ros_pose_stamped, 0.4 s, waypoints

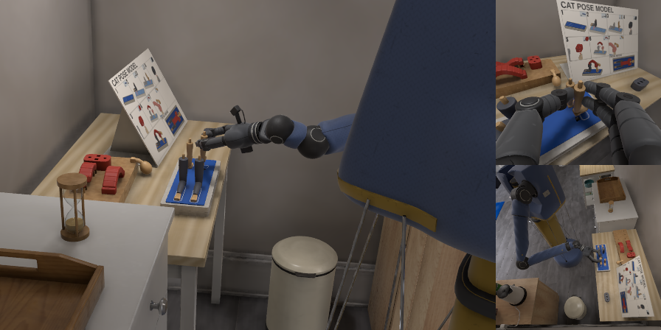R 764 -241 127, 92 2 -39, 3 -100 1, 12, tips 0 -18 177, 15 17 178, -15 17 178. Base. Camera -240 1052 801, 50 -76 -41, -82 -57 6
pose: {position: {x: 0.7643, y: -0.2415, z: 0.1273}, orientation: {x: -0.833, y: -0.013, z: -0.553, w: 0.004}}
gripper: {position: 0.0124}
thumb: {thumb_x: 0.0000, thumb_y: -0.0176, thumb_z: 0.1765}
index: {index_x: 0.0152, index_y: 0.0174, index_z: 0.1782}
middle: {middle_x: -0.0152, middle_y: 0.0173, middle_z: 0.1783}
base: {forward: 0.0000, left: 0.0000, turn_left: 0.000}

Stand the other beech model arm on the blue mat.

pose: {position: {x: 0.7615, y: -0.2433, z: 0.1243}, orientation: {x: -0.838, y: -0.012, z: -0.546, w: -0.004}}
gripper: {position: 0.0000}
thumb: {thumb_x: 0.0000, thumb_y: -0.0055, thumb_z: 0.1712}
index: {index_x: 0.0152, index_y: 0.0077, index_z: 0.1746}
middle: {middle_x: -0.0152, middle_y: 0.0092, middle_z: 0.1748}
base: {forward: 0.0002, left: 0.0003, turn_left: 0.000}
